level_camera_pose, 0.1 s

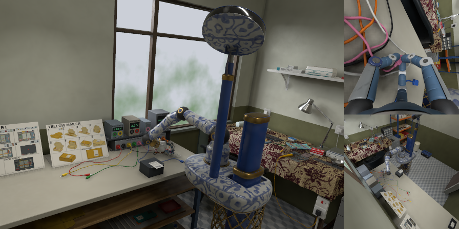R 66 788 1830, 75 50 43, 65 -44 -62, 6, tips 0 -12 146, 6 4 143, -10 8 146. Base. Camera 818, 2 26 97, 100 -9 0
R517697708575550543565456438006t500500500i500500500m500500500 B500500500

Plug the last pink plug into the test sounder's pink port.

R517694708575550543565456438000t500510495i496498498m512491493
